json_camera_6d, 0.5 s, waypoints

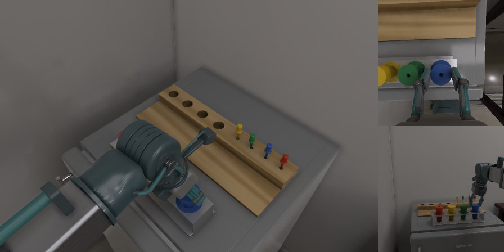R 0 136 617, 26 44 86, 70 52 -48, 46. Camera 652, -1 -68 -74
{"arm": {"position": [0.000, 0.136, 0.617], "rotation": [0.661, -0.729, 0.179, 0.705, 0.522, -0.481], "gripper": 0.046}}

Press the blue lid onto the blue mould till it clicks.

{"arm": {"position": [0.000, 0.136, 0.618], "rotation": [0.665, -0.722, 0.194, 0.705, 0.519, -0.484], "gripper": 0.057}}
